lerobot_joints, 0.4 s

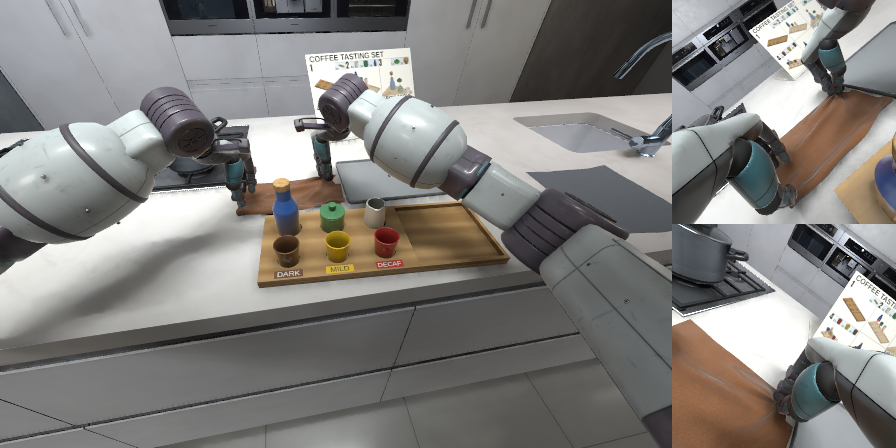R joints 102 20 -64 80 47 -76 37, 908 33 961, -1 0 -100, 96 28 -1, 0, tips 19 47 154, 31 58 153, 5 60 155. L joints 91 51 -54 110 50 -83 47, 779 229 974, 1 0 -100, -100 4 -1, 37, tips 21 -29 153, 30 -87 154, 6 -87 154. Torso joints 403. Base. Head 0 42. Camera 232 0 1361, 74 0 -67, 0 -100 0
{"right_j1.pos": 101.8, "right_j2.pos": 19.7, "right_j3.pos": -63.7, "right_j4.pos": 80.1, "right_j5.pos": 47.2, "right_j6.pos": -76.4, "right_j7.pos": 36.9, "right_grip.pos": 0, "right_thumb_x.pos": 19.3, "right_thumb_y.pos": 46.8, "right_thumb_z.pos": 154.0, "right_index_x.pos": 30.7, "right_index_y.pos": 58.0, "right_index_z.pos": 153.4, "right_middle_x.pos": 5.1, "right_middle_y.pos": 60.0, "right_middle_z.pos": 154.8, "left_j1.pos": 91.1, "left_j2.pos": 51.0, "left_j3.pos": -53.8, "left_j4.pos": 110.5, "left_j5.pos": 49.6, "left_j6.pos": -82.5, "left_j7.pos": 47.0, "left_grip.pos": 31, "left_thumb_x.pos": 21.1, "left_thumb_y.pos": -29.4, "left_thumb_z.pos": 152.9, "left_index_x.pos": 29.9, "left_index_y.pos": -86.6, "left_index_z.pos": 154.3, "left_middle_x.pos": 5.6, "left_middle_y.pos": -87.4, "left_middle_z.pos": 154.3, "t1.pos": 403.2, "forward.pos": 0.0, "left.pos": 0.0, "turn_left.pos": 0.0, "pan.pos": -0.1, "tilt.pos": 41.9}

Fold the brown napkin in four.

{"right_j1.pos": 103.7, "right_j2.pos": 22.3, "right_j3.pos": -62.6, "right_j4.pos": 87.6, "right_j5.pos": 48.7, "right_j6.pos": -82.0, "right_j7.pos": 39.8, "right_grip.pos": 0, "right_thumb_x.pos": 24.7, "right_thumb_y.pos": 78.2, "right_thumb_z.pos": 141.4, "right_index_x.pos": 28.2, "right_index_y.pos": 41.5, "right_index_z.pos": 145.9, "right_middle_x.pos": 6.6, "right_middle_y.pos": 50.8, "right_middle_z.pos": 149.9, "left_j1.pos": 91.1, "left_j2.pos": 51.0, "left_j3.pos": -53.8, "left_j4.pos": 110.5, "left_j5.pos": 49.6, "left_j6.pos": -82.6, "left_j7.pos": 47.0, "left_grip.pos": 32, "left_thumb_x.pos": 21.3, "left_thumb_y.pos": -29.1, "left_thumb_z.pos": 153.0, "left_index_x.pos": 29.9, "left_index_y.pos": -86.7, "left_index_z.pos": 154.3, "left_middle_x.pos": 5.7, "left_middle_y.pos": -87.5, "left_middle_z.pos": 154.3, "t1.pos": 402.9, "forward.pos": -0.1, "left.pos": -0.1, "turn_left.pos": 0.0, "pan.pos": -0.2, "tilt.pos": 41.9}
